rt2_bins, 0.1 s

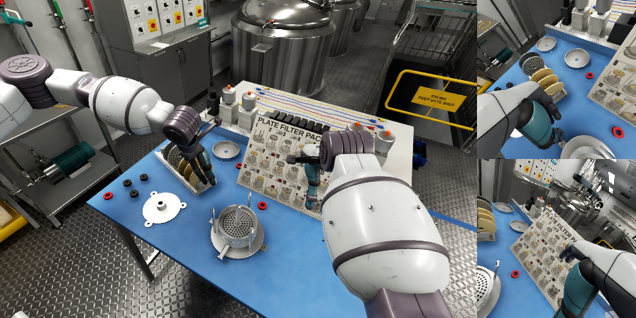R 756 -432 252, 1 -1 -100, 94 35 0, 119, tips 21 -28 143, 30 144 145, 6 145 146. L 692 -125 156, -7 -51 -86, -43 -76 48, 20, tips 21 -38 154, 29 -78 155, 6 -78 155. Base. Camera 243 -471 773, 65 34 -68, 48 -88 2

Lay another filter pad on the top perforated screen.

0 128 128 128 128 128 128 0 128 128 128 128 128 128 128 128 128 132 144 130 135 117 134 211 128 128 128 128 128 128 128 128 128 128 128 128
